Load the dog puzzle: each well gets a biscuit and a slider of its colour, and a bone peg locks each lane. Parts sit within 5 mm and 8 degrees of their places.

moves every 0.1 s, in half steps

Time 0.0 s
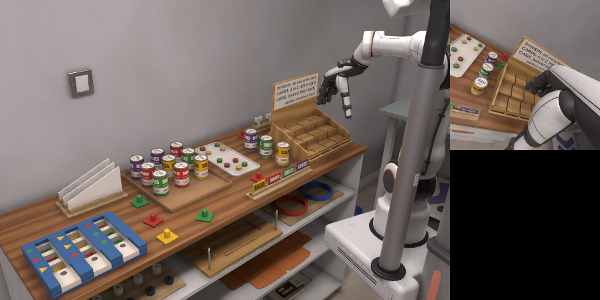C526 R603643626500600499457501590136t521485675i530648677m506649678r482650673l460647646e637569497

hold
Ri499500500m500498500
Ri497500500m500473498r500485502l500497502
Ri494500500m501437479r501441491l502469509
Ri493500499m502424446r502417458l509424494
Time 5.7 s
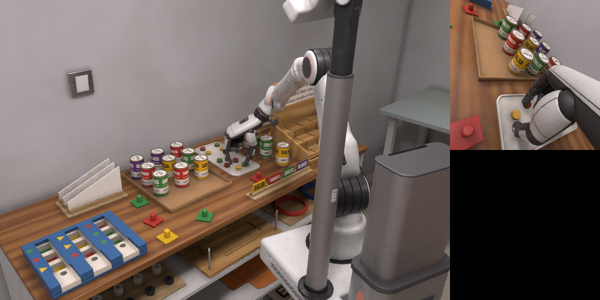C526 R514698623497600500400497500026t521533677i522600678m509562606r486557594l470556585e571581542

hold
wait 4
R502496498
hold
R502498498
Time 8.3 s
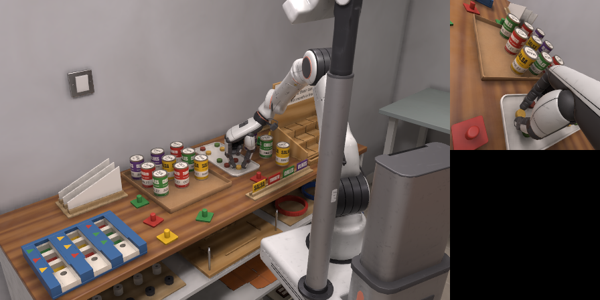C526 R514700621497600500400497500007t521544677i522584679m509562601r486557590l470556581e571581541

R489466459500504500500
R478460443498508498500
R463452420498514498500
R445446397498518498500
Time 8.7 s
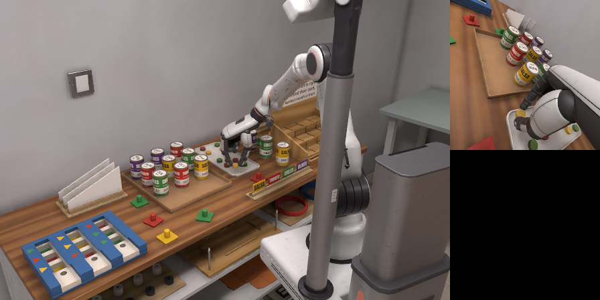C526 R509692609498600499400498507007t521544677i522584679m509562600r486558588l470557579e572574528

R430450386498518498500m500500498r500500499
R420460385498518498500
R414470385498520498500
R412476388500520498500
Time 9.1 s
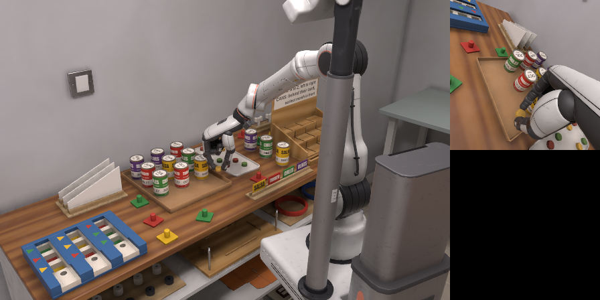C526 R492683584500600499402500522007t521544677i522584679m509562598r486558588l470557579e575568507

R419482401500518500500
R424486409498516502500
R432490418498514502500
R437492428498514502500
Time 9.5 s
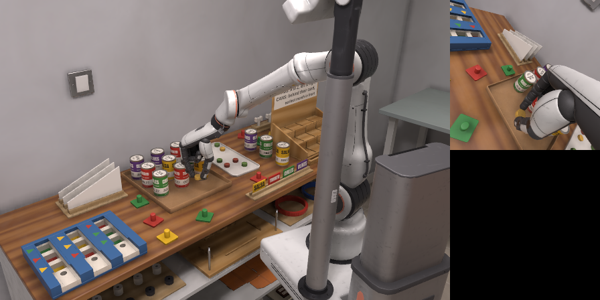C526 R476680564501600499406502534007t521544677i522584679m509562598r486558588l470557579e578568500

R441494432498514502500
R443496434498512502500
R442496434498512502500
R442496434498514500500
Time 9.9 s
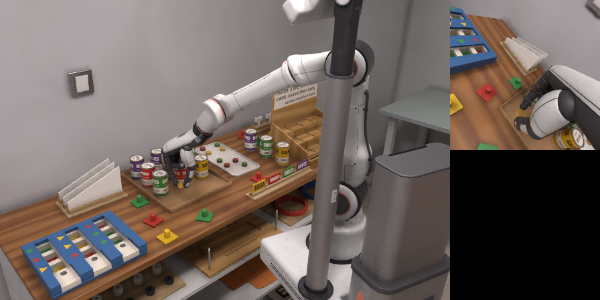C526 R463680549501600499410502543007t521544677i522584679m509562598r486558588l470557579e576568499

R443496432500514500500
R439498428500514502500
R435500422498514504500
R430502418498516502500
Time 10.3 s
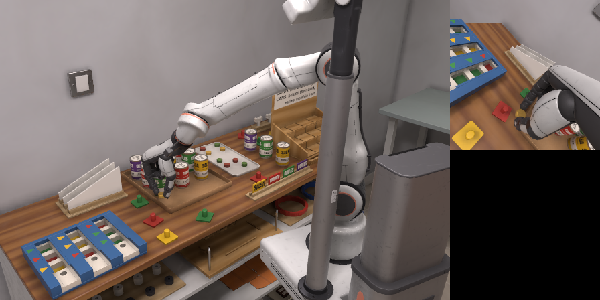C526 R449680533501600499415502552007t521544677i522584679m509562598r486558588l470557579e569569499

R420502407500518502500
R409504398500520502500
R407506394502522502500
R407508394502522504500
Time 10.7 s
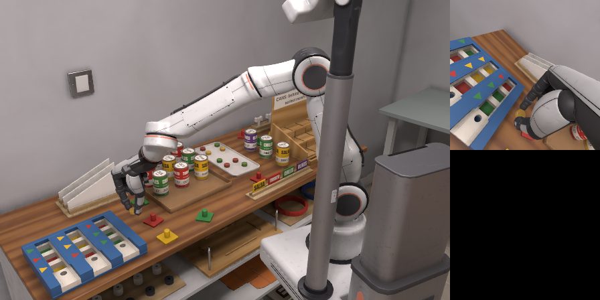C526 R430681512501600500424501565007t521544677i522584679m509562598r486558588l470557579e552573496

R407510394500520504500
R407512394500518504500
R405518396500510504500
R409522402500502504500
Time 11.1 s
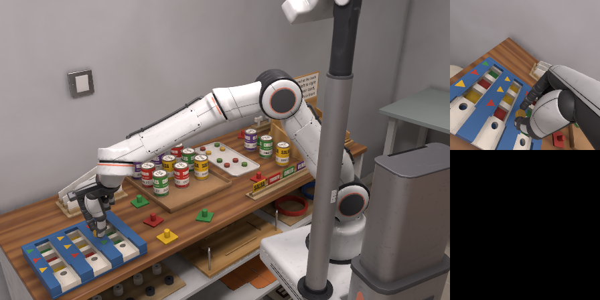C526 R411684491500600501433499574007t521544677i522584679m509562598r486558588l470557579e531585486

R416526415500500504500
R427526433500500504500
R449522455500500504500
R462518470
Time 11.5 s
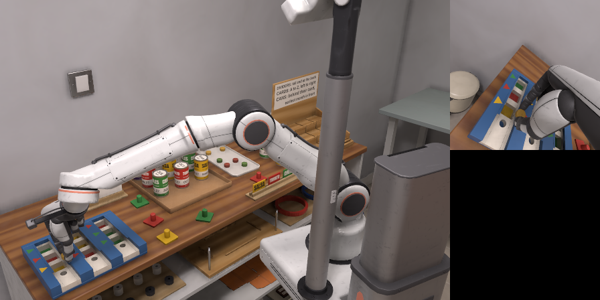C526 R393690473499600503434497575007t521544677i522584679m509562598r486558588l470557579e516600478

R475512484
R483508491
R494504496
hold
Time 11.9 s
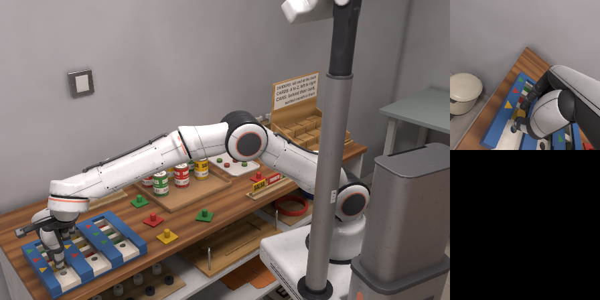C526 R389693470498600502433497575007t521544677i522584679m509562598r486558588l470557579e513605476

hold
R502496502500500502500
hold
R500500502
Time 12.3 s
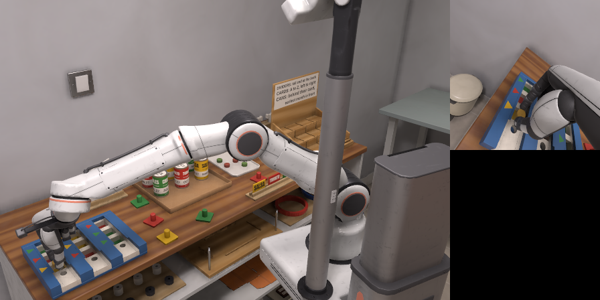C526 R389693470497600502433497574007t521544677i522584679m509562598r486558588l470557579e513604476

R499502508
R499504512
R501506510
R502508504
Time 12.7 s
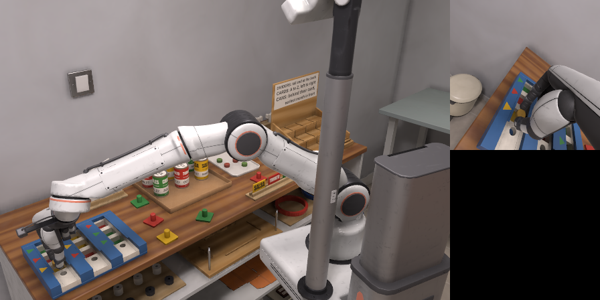C526 R388694472497600502433497574007t521544677i522584679m509562598r486558588l470557579e513605477

hold
hold
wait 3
R502498502
R502498504
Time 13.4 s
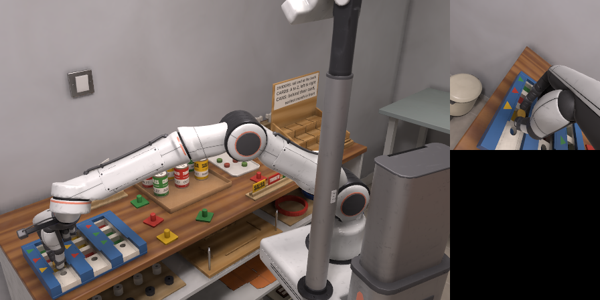C526 R388695472497600502433496574007t521544677i522584679m509562598r486558588l470557579e513605477

hold
hold
Rt501503499
R502500500t500502499i500499499
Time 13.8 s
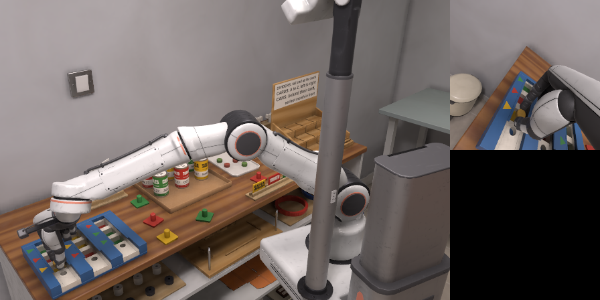C526 R388695472497600502433496575007t521544677i522584679m509562598r486558588l470557579e513605477

R504502498t499500500i500501500
Rt500499500
Rt500498500i500502500
Rt500498500i499502500
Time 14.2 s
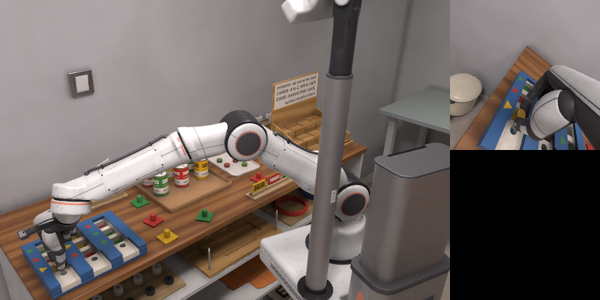C526 R388695472497600502433496575010t521542677i522585678m509562598r486558588l470557579e513605477

R502496504t500497500i499504500
R507486510t501493500i499510500m500500503r500500503l500499502
R515476519500500498500t501489500i500514500m500499504
R524464532t501493500i500511500m500499505l500499503
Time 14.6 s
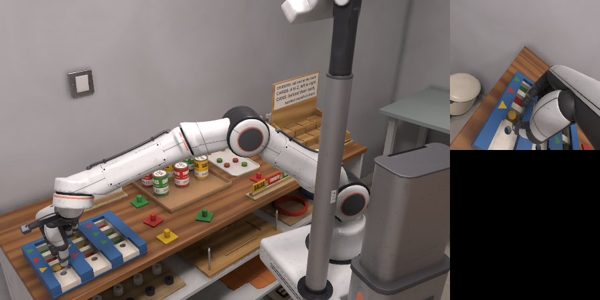C526 R390693474498600502433497574021t521535677i522595678m509562601r486558590l470556581e514602478

R533456548502498498500t500497500m500500503r499500503l500500503
R545450569502492496500m500500503
R556450587502490494500r500499502l500500502
R563454600501490492500r500499501
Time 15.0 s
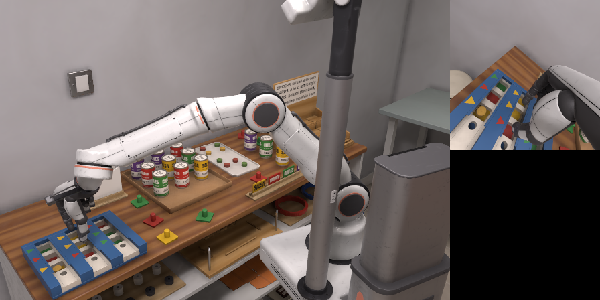C526 R400682491501600504429498570027t521532677i522600678m509561605r486557593l469556584e524590485

R563462602501488492500l501500501
R563472604502488494500
R565474608502490494500
R565478608502490494500
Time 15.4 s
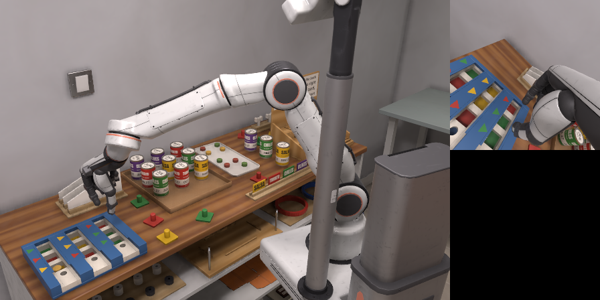C526 R414676514505600504423501564027t521532677i522600678m509561605r486557593l470556585e537580495

R563480606502490494500
R563484606502490496500
R561486606502490496500
R563486608502492496500
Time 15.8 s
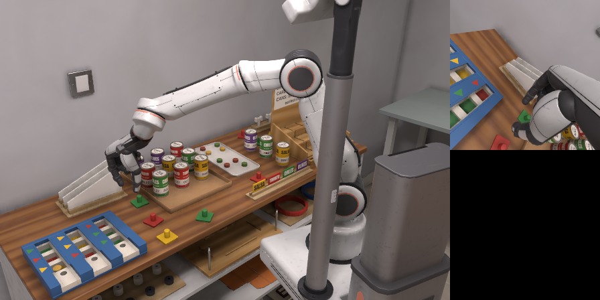C526 R427673537507600506418503557027t521532677i522601678m509561605r486557593l470556585e549574501

R563488606502492496500
R563488608502492498500
R561488608500492498500
R563490610500494498500
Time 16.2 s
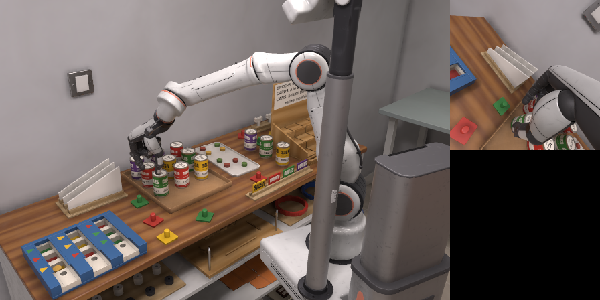C526 R441671561508600505415504552027t521532677i522601678m509561605r486557593l470556585e557572506

R563492610502494500500
R563494608502494500500
R563494610500494500500
R561496610500494502500
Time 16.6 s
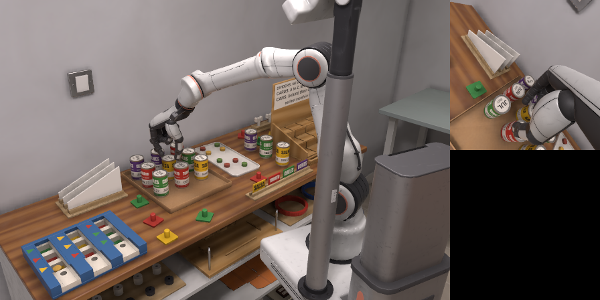C526 R453670585507600505412504548027t521532677i522601678m509561605r486557593l470556585e560572511

R562500612500496502500
R562504612500496502500
R559508610500496502500
R559512610500496502500
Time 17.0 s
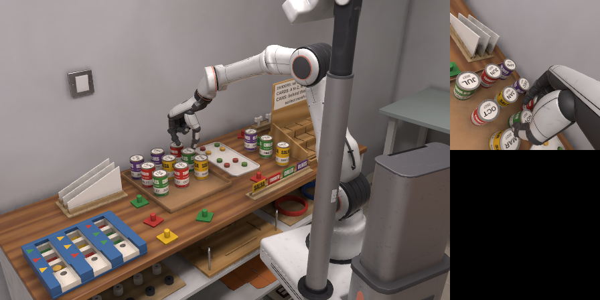C526 R466671609505600504411503545027t521532677i522601678m509561605r486557593l470556585e560574521

R558516612500498504500
R553526611498498504500
R551534607498498504500
R547548605500498506500
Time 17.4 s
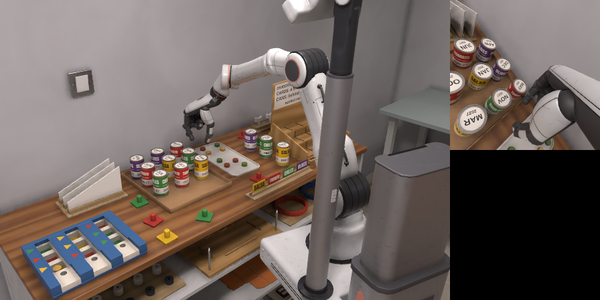C526 R476678634502600502410501543027t521532677i522601678m509561605r486557593l470556585e558580536

R541556600500498506500
R532564586500498506500
R523564569500498506500
R513558551
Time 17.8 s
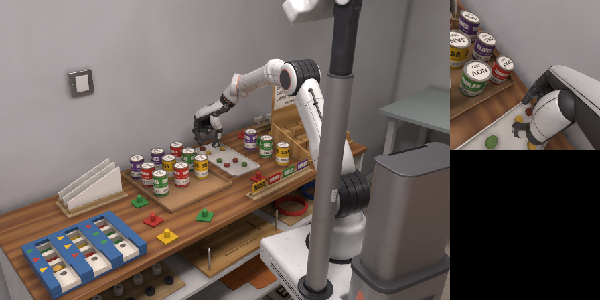C526 R482690650498600501409498541027t521532677i522601678m509561605r486557593l470556585e557592552

R506544534
R503528518502500502500
R503518510
R500510504
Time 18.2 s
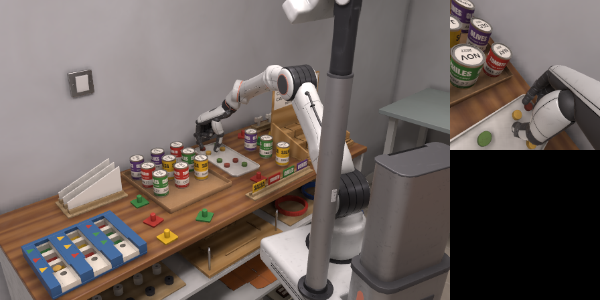C526 R483698656497600501409497541027t521532677i522601678m509561605r486557593l470556585e556597557

hold
hold
hold
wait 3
R500498496
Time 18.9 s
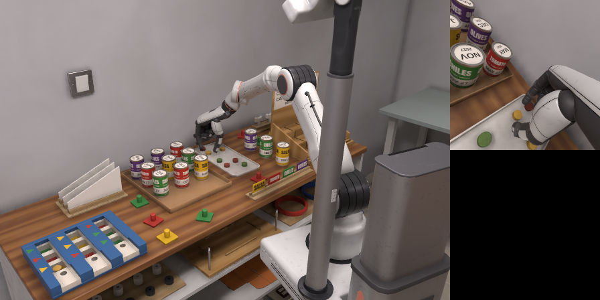C526 R483698656497600501409497541027t521532677i522601678m509561605r486557593l470556585e556598557

hold
hold
hold
R502504500t500506500i500494500
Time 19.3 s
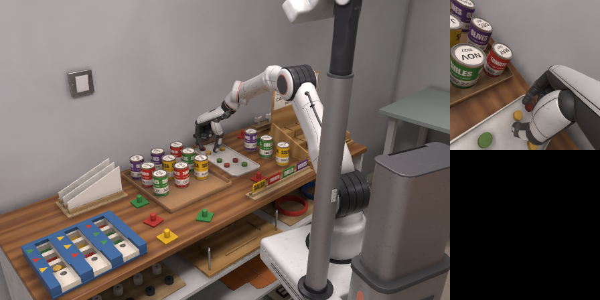C526 R482698655497600501409497541027t521533677i522600678m509561605r486557593l470556585e556597557

R504510500
R504512498t500506500i500494500
R502510498t500505500i500493500
R500508498t500505500i500494500
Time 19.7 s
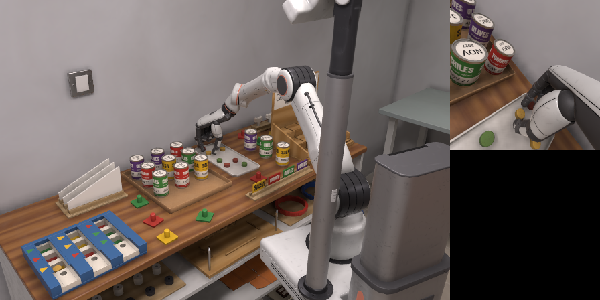C526 R483701655497600501409497541015t522540677i522592679m509561605r486557593l470556585e556598558

R502506500t500505500i500493500
Rt499505500i500493500
Rt499505500i500493500
Rt500506499i501493499
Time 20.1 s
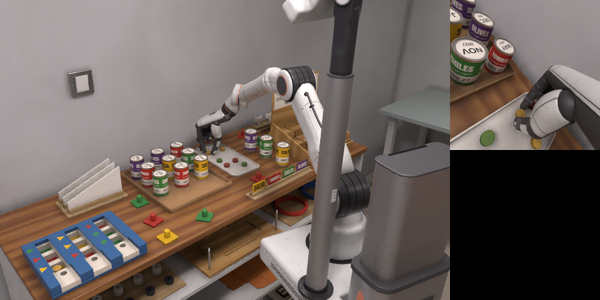C526 R483701655497600501409497541007t521544677i522585679m509561605r486557593l470556585e556599558

Rt500504499i501495499l500500499
Ri501496498m500500497r500501497l500500497
R500500498m500500496r500501496l500500496
R500496498m500500496r500501496l501501497
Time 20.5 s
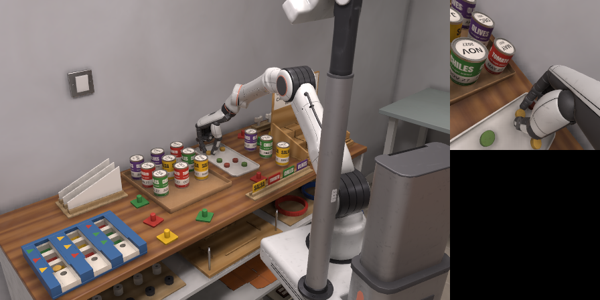C526 R482701655497600501409497541007t521544677i523584678m509562602r486558590l469556581e555599558

R502488498m500500496r500501497l501501498
R501478492
R499468484
R494456472502502500500
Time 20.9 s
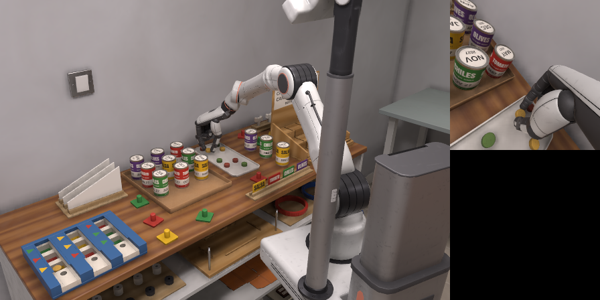C526 R482697653497600502409496541007t521544677i523584678m509562599r486558588l470557580e556596556

R491442458504504500500
R482428437504506500500
R473422420504506500500
R464428406504510500500
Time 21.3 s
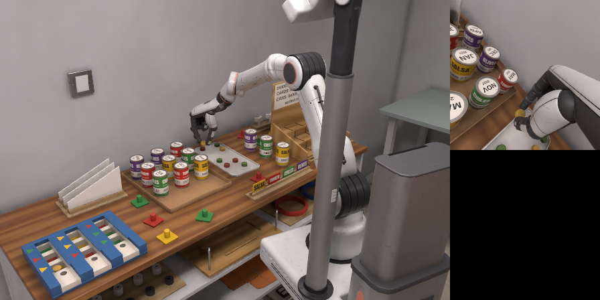C526 R478684642497600505411495545007t521544677i523584678m509562599r486558588l470557580e558585542

R457438399504512502500
R451452395502512502500
R449462393502514500500
R447474395502514500500t501505499m500500499r500500499l500500499
